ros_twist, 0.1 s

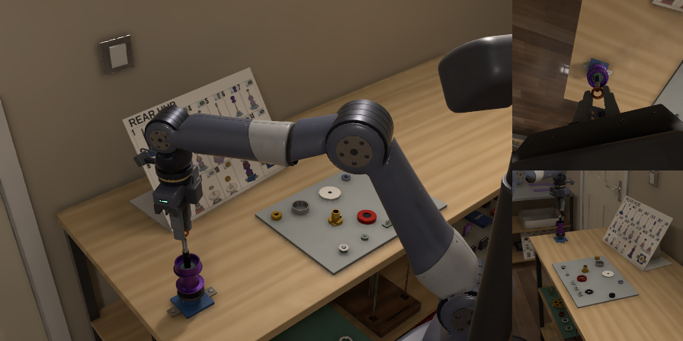R 510 317 201, 0 0 -100, 58 -82 0, 22. Base. Camera -347 741 938, 69 -49 -54, -60 -80 -4

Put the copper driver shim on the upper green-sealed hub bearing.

twist: {linear: {x: 0.005, y: 0.003, z: -0.102}, angular: {x: -0.11, y: 0.17, z: 0.00}}
gripper: {position: 0.000}
cmd_vel: {linear: {x: 0.000, y: 0.000}, angular: {z: 0.00}}
